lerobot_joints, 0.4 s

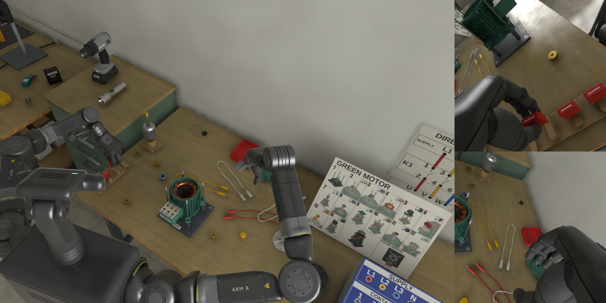R joints 129 70 -101 98 109 -74 -5, 470 -327 352, 0 0 -100, 82 57 0, 44, tips 15 17 124, 21 76 125, 4 76 125, -12 77 121, -28 79 109. L joints 88 43 -96 57 129 -82 -98, 532 282 76, 0 0 -100, 27 96 0, 8, tips 15 -36 124, 24 -58 125, 6 -60 125, -9 -41 58, -21 -40 52. Torso joints 263. Base. Camera -213 -424 1225, 64 18 -75, 32 -94 5
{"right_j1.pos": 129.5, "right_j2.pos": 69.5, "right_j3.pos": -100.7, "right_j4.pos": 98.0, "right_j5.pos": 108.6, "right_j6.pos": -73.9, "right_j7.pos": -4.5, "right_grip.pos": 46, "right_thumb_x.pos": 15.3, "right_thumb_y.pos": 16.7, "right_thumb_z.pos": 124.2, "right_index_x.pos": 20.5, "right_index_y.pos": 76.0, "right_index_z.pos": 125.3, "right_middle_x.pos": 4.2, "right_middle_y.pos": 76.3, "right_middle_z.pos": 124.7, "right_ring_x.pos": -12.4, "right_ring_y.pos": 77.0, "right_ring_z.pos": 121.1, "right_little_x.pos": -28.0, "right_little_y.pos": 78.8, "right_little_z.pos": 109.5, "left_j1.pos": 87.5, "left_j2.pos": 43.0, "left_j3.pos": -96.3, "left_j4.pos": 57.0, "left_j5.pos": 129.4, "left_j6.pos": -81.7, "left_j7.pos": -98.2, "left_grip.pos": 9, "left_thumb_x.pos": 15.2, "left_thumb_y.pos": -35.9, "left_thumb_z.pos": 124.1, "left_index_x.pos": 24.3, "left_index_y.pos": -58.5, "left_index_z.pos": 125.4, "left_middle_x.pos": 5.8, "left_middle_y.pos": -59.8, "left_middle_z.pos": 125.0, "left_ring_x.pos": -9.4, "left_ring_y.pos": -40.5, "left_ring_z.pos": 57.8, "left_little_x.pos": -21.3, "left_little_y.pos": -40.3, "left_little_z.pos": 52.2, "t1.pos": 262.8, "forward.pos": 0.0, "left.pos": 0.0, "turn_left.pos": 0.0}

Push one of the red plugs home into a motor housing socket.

{"right_j1.pos": 129.5, "right_j2.pos": 69.5, "right_j3.pos": -100.7, "right_j4.pos": 97.9, "right_j5.pos": 108.6, "right_j6.pos": -74.0, "right_j7.pos": -4.5, "right_grip.pos": 47, "right_thumb_x.pos": 15.4, "right_thumb_y.pos": 16.2, "right_thumb_z.pos": 124.0, "right_index_x.pos": 20.6, "right_index_y.pos": 76.4, "right_index_z.pos": 125.1, "right_middle_x.pos": 3.7, "right_middle_y.pos": 76.8, "right_middle_z.pos": 124.9, "right_ring_x.pos": -12.4, "right_ring_y.pos": 76.4, "right_ring_z.pos": 121.1, "right_little_x.pos": -27.9, "right_little_y.pos": 78.6, "right_little_z.pos": 109.4, "left_j1.pos": 89.1, "left_j2.pos": 43.0, "left_j3.pos": -98.4, "left_j4.pos": 57.2, "left_j5.pos": 130.9, "left_j6.pos": -81.6, "left_j7.pos": -98.4, "left_grip.pos": 0, "left_thumb_x.pos": 16.8, "left_thumb_y.pos": -50.1, "left_thumb_z.pos": 119.1, "left_index_x.pos": 22.3, "left_index_y.pos": -49.5, "left_index_z.pos": 122.4, "left_middle_x.pos": 5.5, "left_middle_y.pos": -53.0, "left_middle_z.pos": 122.1, "left_ring_x.pos": -10.4, "left_ring_y.pos": -41.4, "left_ring_z.pos": 57.0, "left_little_x.pos": -21.5, "left_little_y.pos": -42.0, "left_little_z.pos": 50.7, "t1.pos": 262.4, "forward.pos": -0.1, "left.pos": 0.0, "turn_left.pos": 0.0}
